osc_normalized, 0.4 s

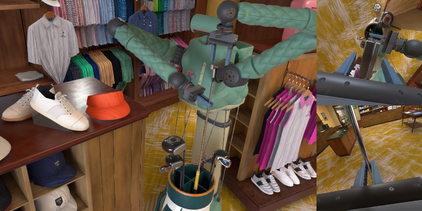R 500 388 1417, -10 95 -28, 99 10 0, 11. L 477 391 1631, -1 0 -100, 11 -99 0, 63. Camera 1481 1075 1996, -61 -65 -46, -74 67 5

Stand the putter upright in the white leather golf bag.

[0.000, -0.002, 0.000, 0.000, 0.000, 0.000, 1.00, 0.002, 0.000, -0.120, 0.000, 0.000, 0.000, -0.04]
